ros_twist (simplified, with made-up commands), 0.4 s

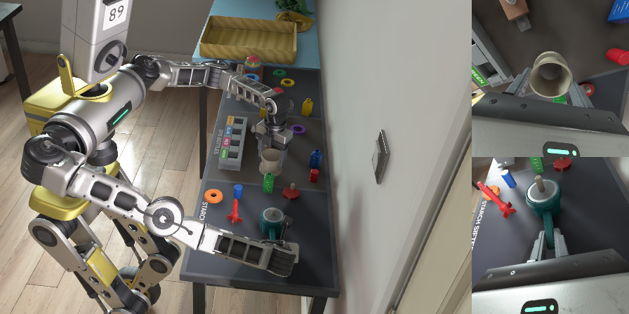R 550 9 28, -25 75 -62, 95 31 0, 15. L 448 335 65, 1 0 -100, 95 -30 1, 71. Base. Camera 706 -866 1022, -24 75 -62, 94 34 5

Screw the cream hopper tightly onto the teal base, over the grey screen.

right_twist: {linear: {x: 0.000, y: 0.000, z: 0.000}, angular: {x: 0.00, y: 0.00, z: 0.00}}
right_gripper: {position: 0.000}
left_twist: {linear: {x: 0.024, y: -0.071, z: 0.172}, angular: {x: 0.00, y: -0.06, z: -0.02}}
left_gripper: {position: 0.061}
cmd_vel: {linear: {x: 0.000, y: 0.000}, angular: {z: 0.000}}
